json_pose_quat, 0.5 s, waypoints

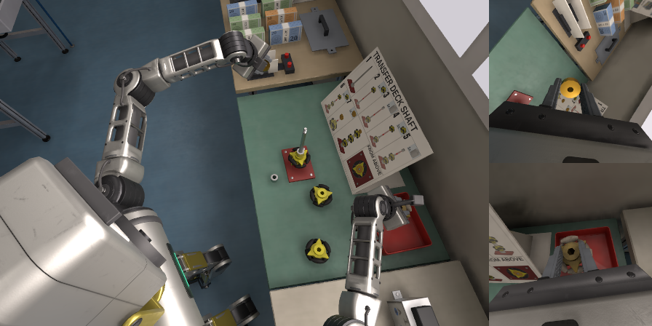R 700 -123 152, 71 -16 -69, -23 -97 0, 31. L 584 443 308, 57 23 -79, 79 13 60, 35. Base. Camera 237 -134 958, 16 42 -89, 86 -50 -8
{"right": {"position": [0.700, -0.123, 0.152], "rotation": [0.044, 0.913, -0.105, 0.392], "gripper": 0.031}, "left": {"position": [0.584, 0.443, 0.308], "rotation": [0.154, 0.597, 0.734, 0.284], "gripper": 0.035}, "base": [0.000, 0.000, 0.000]}

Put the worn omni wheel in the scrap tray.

{"right": {"position": [0.708, -0.150, 0.120], "rotation": [0.058, 0.909, -0.137, 0.390], "gripper": 0.022}, "left": {"gripper": 0.025}}
